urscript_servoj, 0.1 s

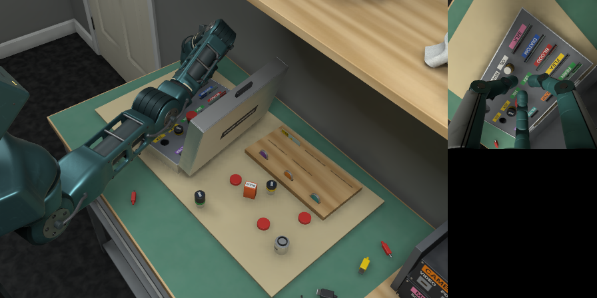R joints -23 82 29 48 -96 102, 628 338 1008, 8 18 -98, 34 -93 -15, 20, tips 0 -17 152, 16 9 152, -16 9 152. Torso joints 547. Base. Camera 92 -593 1900, 38 55 -75, 83 -55 1
servoj([-0.3935, 1.4242, 0.5027, 0.8412, -1.6706, 1.7808])
rq_move(221)
set_thumb([0.000, -0.017, 0.152])
set_index([0.016, 0.009, 0.152])
set_middle([-0.016, 0.009, 0.152])
set_torso([0.547])
set_base([0.000, 0.000, 0.0000])

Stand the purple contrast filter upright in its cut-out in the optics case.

servoj([-0.2869, 1.5142, 0.4370, 0.9429, -1.6759, 1.8009])
rq_move(240)
set_thumb([0.000, -0.012, 0.150])
set_index([0.009, 0.005, 0.149])
set_middle([-0.009, 0.005, 0.149])
set_base([0.000, 0.000, 0.0002])
